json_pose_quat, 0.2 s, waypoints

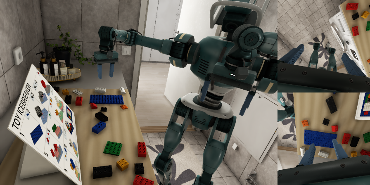R 353 -480 194, -1 0 -100, 90 -43 -1, 50. L 438 79 296, 0 0 -100, 0 -100 0, 110. Base. Camera 1023 99 562, -78 -43 -45, -53 84 12
{"right": {"position": [0.353, -0.480, 0.194], "rotation": [0.003, -0.844, -0.536, 0.002], "gripper": 0.050}, "left": {"position": [0.438, 0.079, 0.296], "rotation": [0.001, 1.000, 0.000, 0.001], "gripper": 0.110}, "base": [0.000, 0.000, 0.000]}

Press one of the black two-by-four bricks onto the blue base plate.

{"left": {"rotation": [0.000, 1.000, 0.000, 0.001]}, "base": [-0.004, -0.015, 0.096]}
